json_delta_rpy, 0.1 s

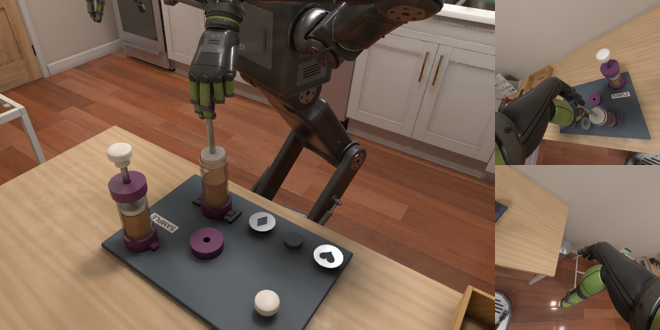R 356 -208 323, -1 0 -100, 100 0 -1, 96, tips 15 -12 123, 21 106 124, 4 106 125, -13 107 122, -28 104 102. L 391 247 262, -1 -1 -100, -78 -63 1, 2, tips 15 -38 124, 24 -56 126, 6 -54 125, -10 -43 56, -22 -41 51. Base. Camera 711 787 615, -48 -63 -61, -80 60 0

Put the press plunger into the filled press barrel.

{"left": {"position": {"x": -0.4, "y": 0.1, "z": -1.2}, "grip": 0.00}}
